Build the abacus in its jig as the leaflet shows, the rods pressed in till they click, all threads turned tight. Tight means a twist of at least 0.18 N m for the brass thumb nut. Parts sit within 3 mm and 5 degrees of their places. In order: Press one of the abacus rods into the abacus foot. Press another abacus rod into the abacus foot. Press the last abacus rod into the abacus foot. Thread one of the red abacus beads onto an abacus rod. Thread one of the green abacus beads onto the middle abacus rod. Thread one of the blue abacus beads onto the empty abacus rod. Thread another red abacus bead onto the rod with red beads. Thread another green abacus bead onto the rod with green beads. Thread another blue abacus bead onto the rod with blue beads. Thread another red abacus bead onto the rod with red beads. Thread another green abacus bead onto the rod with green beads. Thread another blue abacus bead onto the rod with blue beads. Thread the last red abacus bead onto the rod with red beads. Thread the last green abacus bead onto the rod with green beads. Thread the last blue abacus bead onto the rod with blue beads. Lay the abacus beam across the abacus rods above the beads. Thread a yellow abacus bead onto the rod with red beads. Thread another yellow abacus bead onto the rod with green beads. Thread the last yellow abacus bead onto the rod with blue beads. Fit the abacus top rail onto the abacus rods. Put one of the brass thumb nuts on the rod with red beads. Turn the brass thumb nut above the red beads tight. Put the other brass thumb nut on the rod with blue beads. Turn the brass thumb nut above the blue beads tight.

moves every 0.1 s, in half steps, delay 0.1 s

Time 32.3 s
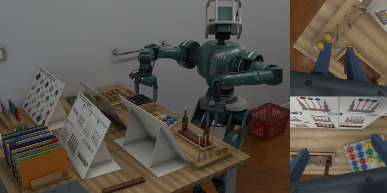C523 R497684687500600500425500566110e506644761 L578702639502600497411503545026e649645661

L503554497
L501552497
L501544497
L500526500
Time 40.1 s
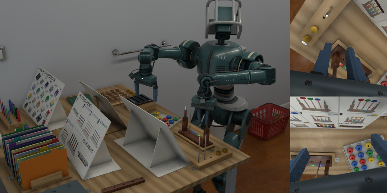C523 R497684687500600500425500566110e506644761 L569702641502600498411503545026e641644661

L509508437
L503504467
L500502489
hold
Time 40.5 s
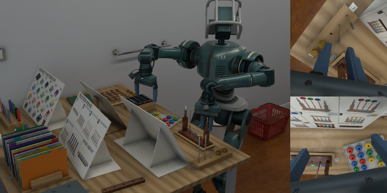C523 R497684687500600500425500566110e506644761 L570703633502600497411503545026e640646661

hold
L500516500500500500497
L499532498
L501544497
L501546497
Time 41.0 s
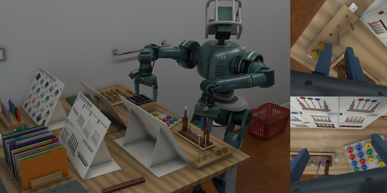C523 R497684687500600500425500566110e506644761 L570706633502600497411503545023e640647661

L500542500
L500538500
L500524500
Le503496501
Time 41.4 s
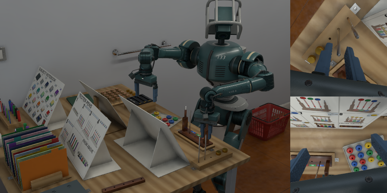C523 R497684687500600500425500566110e506644761 L570715632502600497411503545023e640651660

hold
L500498500498500501477
hold
hold
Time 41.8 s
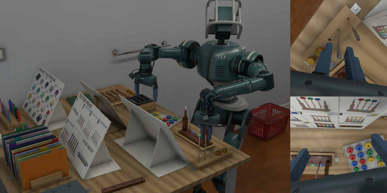C523 R497684687500600500425500566110e506644761 L571716632502600496411503545014e640651660

hold
hold
hold
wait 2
L498478501
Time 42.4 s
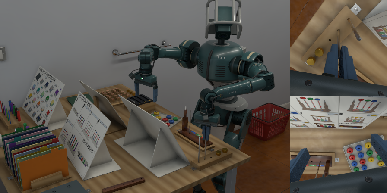C523 R497684687500600500425500566110e506644761 L571716632502600496411504545005e640651660

L499456503
L498434513503500501500
L496428529
L492444558503500501500
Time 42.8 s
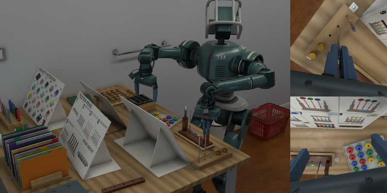C523 R497684687500600500425500566110e506644761 L570706634501600497411503545005e640648660

L489466587503500501500e512474504
L493486603e512478504
L494492606
L498500605504500499500
